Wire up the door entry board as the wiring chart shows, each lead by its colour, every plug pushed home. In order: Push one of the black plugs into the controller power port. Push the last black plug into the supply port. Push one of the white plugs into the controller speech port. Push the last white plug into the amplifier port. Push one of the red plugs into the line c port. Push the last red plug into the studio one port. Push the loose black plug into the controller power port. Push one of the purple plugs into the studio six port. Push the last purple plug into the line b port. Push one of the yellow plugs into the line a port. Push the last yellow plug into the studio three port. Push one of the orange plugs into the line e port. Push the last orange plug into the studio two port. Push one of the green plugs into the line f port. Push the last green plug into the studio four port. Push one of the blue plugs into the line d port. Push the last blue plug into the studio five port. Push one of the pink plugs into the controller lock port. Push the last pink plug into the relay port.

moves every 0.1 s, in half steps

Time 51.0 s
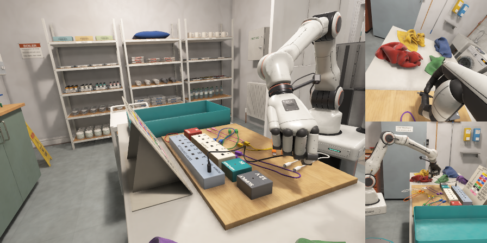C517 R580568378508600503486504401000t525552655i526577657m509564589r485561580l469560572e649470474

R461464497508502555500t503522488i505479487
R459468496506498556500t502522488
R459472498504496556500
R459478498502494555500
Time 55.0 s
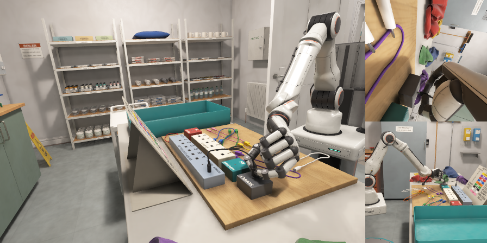C517 R546573374415544470532496405000t525551655i528577657m510564589r485561579l468560572e646472473

R501508502
R501506502t502512494i502489493
Rt503514493i503487492
R501504502t503516492i503485491
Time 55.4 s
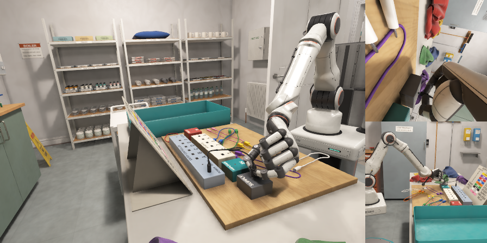C517 R546573374415543470532496405000t524551655i527577657m510564589r485561579l468560572e645472473

Rt503518491i503483489
Rt503520489i503481487
R503506505498500499500t504522488i504479486
R505508506494500500500
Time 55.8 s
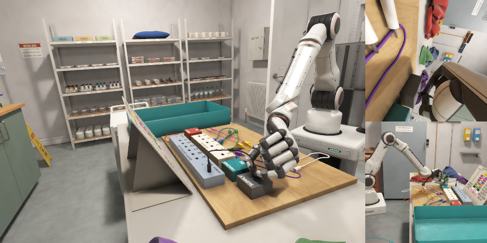C517 R546574374415543470532495405000t524552655i526577657m510564589r485561579l468560572e645472473

R505514506494500500500
R503520505
R503522503
R503526503
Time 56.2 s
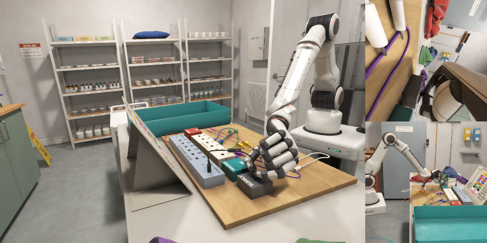C517 R546575375415541468532493405000t523552654i526577657m510564589r485561579l468560572e644473472

R503526503
hold
R503512503
R503500503
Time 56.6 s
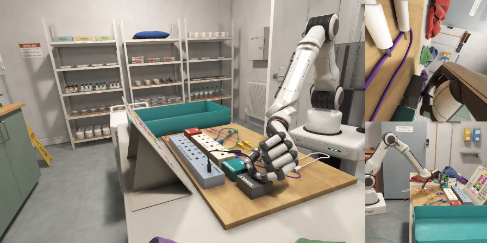C517 R546576375415542468532493405000t522552654i526577657m510564589r485561579l468560572e644473472

R503496503
R503496503
hold
R503496503
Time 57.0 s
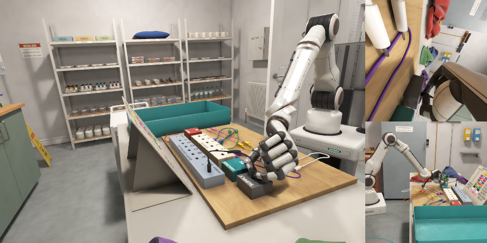C517 R546576375415542468532493405000t523552654i526577657m510564589r485561579l468560572e644473472

hold
Rt502511495i502489494
Rt499500500i500499500
Rt500499500i500501500
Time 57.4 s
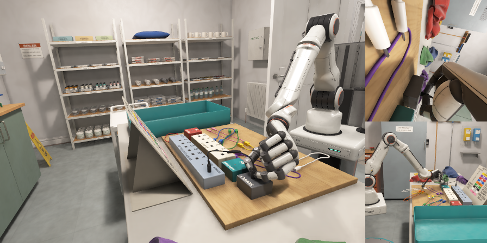C517 R546575375415542468532493405000t522551655i526577658m510564589r485561579l468560572e644473472

Rt500498500i500502500
Rt500498500i500502500
Rt500497500i500503500
Rt501495500i499507499m500498506r500498505l501498504
Rt501498500m500499508
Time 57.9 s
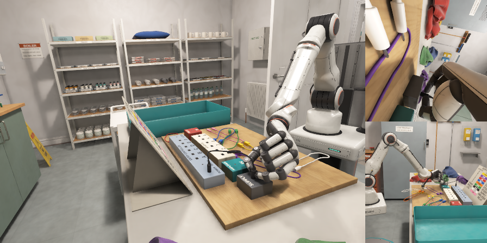C517 R546575375415542468532493405003t522548655i526581658m510564589r485561579l468559572e644473472

Rt501500500m499500508r501497510l501497508
Rt501501500m499500509r500499506l501499505
R507492504r500500505l501500504
R520484508m500499505r500500503l501500502
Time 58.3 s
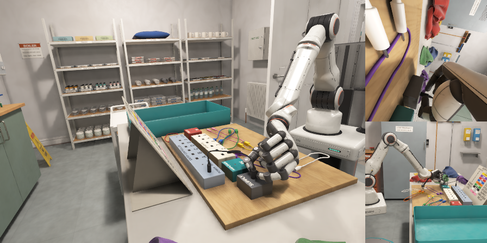C517 R547575375415542468532493405006t524547655i525587657m509562602r486558589l469557580e645472472

R537476516m500500503r500500503l500500502
R547472518r500500503l500500502
R547472518r500499502l500500502
R535478515
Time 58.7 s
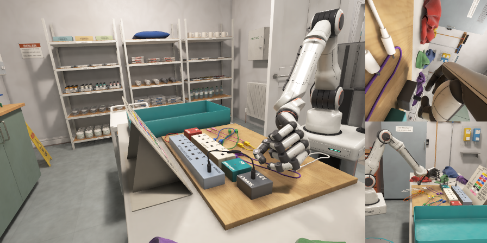C517 R556570378415542468532493405006t524547655i525587657m509562605r486558593l469556583e653468478

R520486508m500500501r500499501l501499501
R509494505l501499501
hold
hold
hold
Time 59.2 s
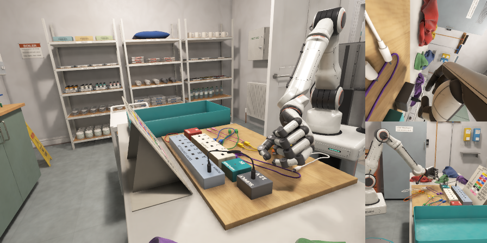C517 R559568379415542468532493405005t524547655i525587657m509561605r486557594l470555585e655466480

R504494501497506489500t500494500i499505500
R508490502495510475500t500489500i499511500
R514486502494516465500t499484503i498515502
R517486505494522456500t495484512i497516512
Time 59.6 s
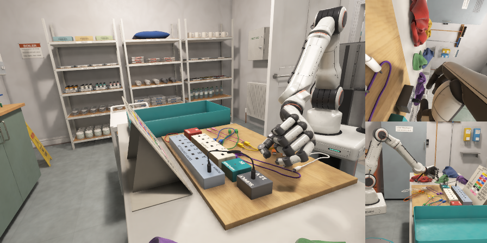C517 R560568380421555473522485404022t524536656i524598657m509562605r486557594l470555585e658465482

R521482506493528454500t497486519i498511518
R520482508492532451500t499491515i499505513
R519486508492532458500t501495508i500504506
R515486507493530467500
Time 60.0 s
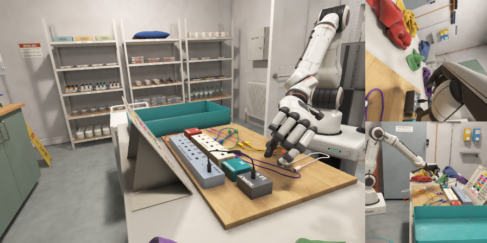C517 R565566382439578486493477403044t521521675i521610675m509562606r486557594l470555585e663463485

R517488505495528469500i500502501
R517488507493534469500t500500499
R518486510493538469500
R520488510492540470500
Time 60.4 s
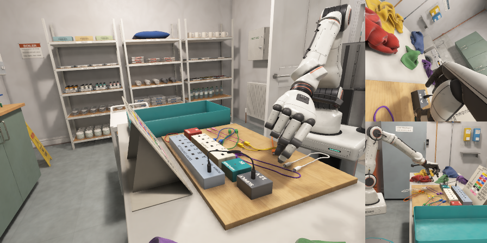C517 R570565383455589494466477409045t521521675i521612676m509562606r486557594l470555585e666463486

R519490508491542474500
R516492509491546476500
R518492510490548478500
R520492510489548480500
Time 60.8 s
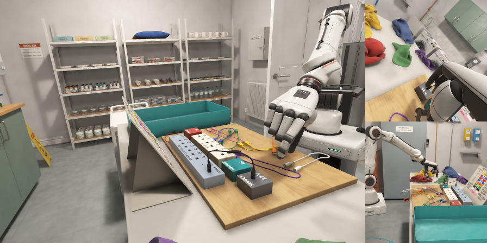C517 R574563385473596498434480427045t522521675i521612676m509562606r486557594l470555585e668462487

R522496511489550482500
R522498511488550486500
R522500511487552488500
R524500511488552490500
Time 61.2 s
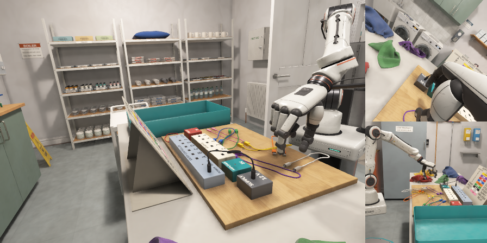C517 R580563388486599495407485466045t522521675i521612676m509562606r486557594l470555585e670462486

R524502510487552494500
R524504510485554495500
R524506511485552495500
R526506512484552497500
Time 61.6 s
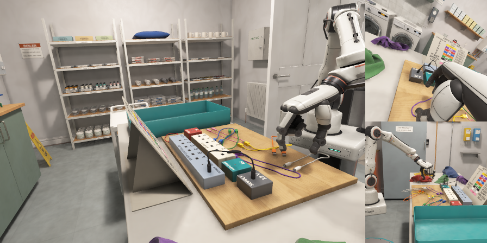C517 R585563389487598489401487503045t522521675i521612676m509562606r486557594l470555585e670463484

R528506513485552502500
R528508513484552504500
R528508513482552503500
R529510513482552505500
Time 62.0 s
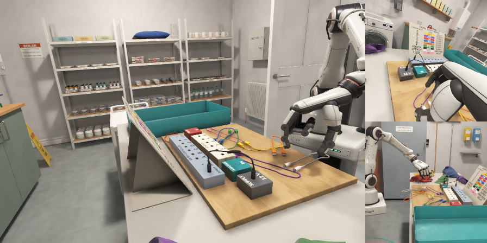C517 R591564391477596481413489548045t522521675i521612676m509562606r486557594l470555585e671464479

R529510513481550507500
R530512511483548509500t500500501
R530516511483548509500
R526522510484542510500
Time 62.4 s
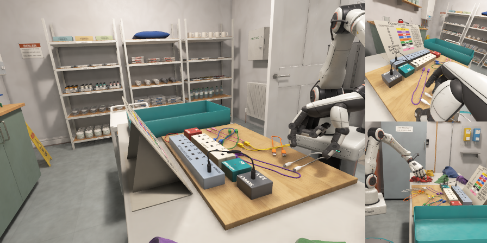C517 R597566394462590478439493579045t521521676i521612676m509562606r486557594l470555585e671466473

R518528510489532509500
R511534505492524506500
R505538504495514503500
R501534502498506501500
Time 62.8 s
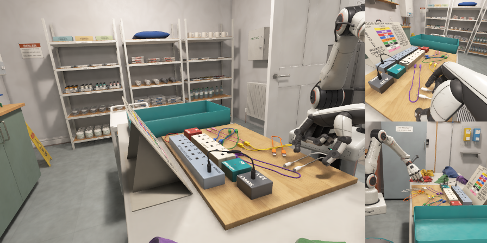C517 R599573395452586480455496589045t521521676i521612676m509562606r486557594l470555585e670468465

R499526504
R499514502
R499504502501500498500
hold
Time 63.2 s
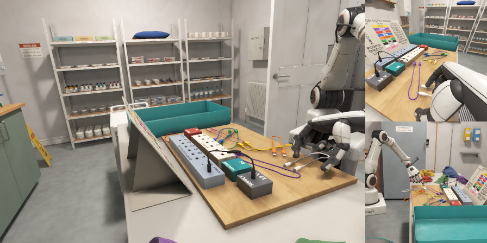C517 R599577395452585481456496590045t521521676i521612676m509562606r486557594l470555585e669470463

hold
R499500502498500499500
R497506503491496495500
R494512505484490491500
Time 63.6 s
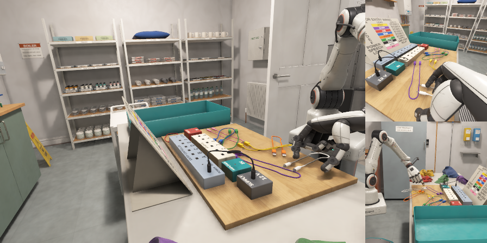C517 R599577395453586480456497590045t521521676i521612676m509562606r486557594l470555585e669469464

R494516505484490491500
R499518504489494495500
R498518508
R494514513
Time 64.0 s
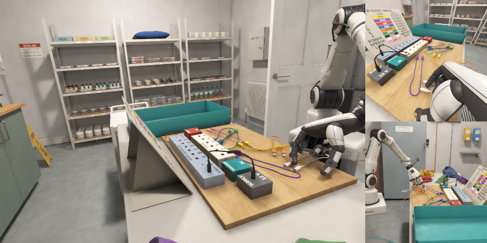C517 R598582395458585469451508587045t521521676i521612676m509562606r486557594l470555585e669467468

R492506520
R490500526
R490498524
R492498520t500501498i500497495
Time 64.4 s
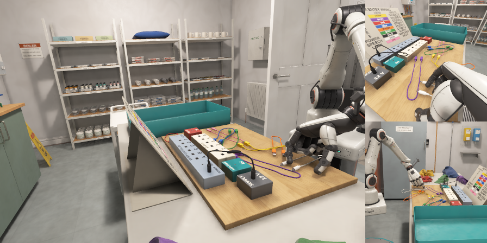C517 R596583399458585469451508587045t521521676i521612676m509562606r486557594l470555585e669466471

R495488511t500505493i501492485
R499480502502502501500t501510484i502489481
R507482492507506504500t501508482i502490487
R512492483513508506500i501490495
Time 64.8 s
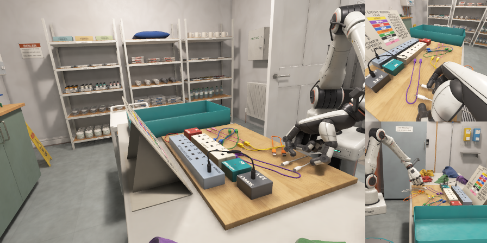C517 R596580400457586471453506588028t523531660i524599657m509562606r486557594l470555585e669466471

R512500481515508507500t501506494i501490499
R509504484511508505500t501510498i501490500
R504502493505504504500i501495500
Rt501506500i500497500
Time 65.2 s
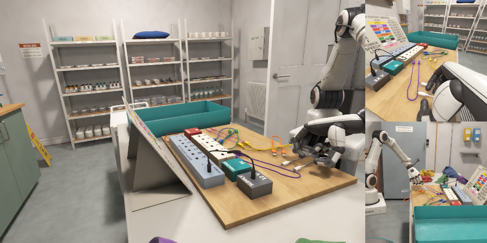C517 R598580397453586481457497590015t524539654i525588657m509562605r486557594l470555585e668470463

Rt501507500i500498500
Rt501501499i501494498m500500499r500500499l500500499
Rt500499500i500499500m500501500r500501500l501500500
Rt500502500r500501500
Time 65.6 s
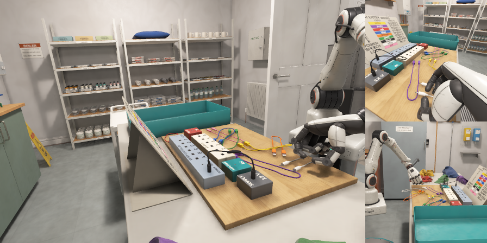C517 R598580397453586481457496590008t525543654i526584656m509562605r486557594l470555584e669470463

Rt501507498i501495498m500500499r500500498l500500499
Rt500502500i500501500m500500501r500499500l500500501
Rt500501501i500501501m500500501l500500501
Rr500500501l500500501
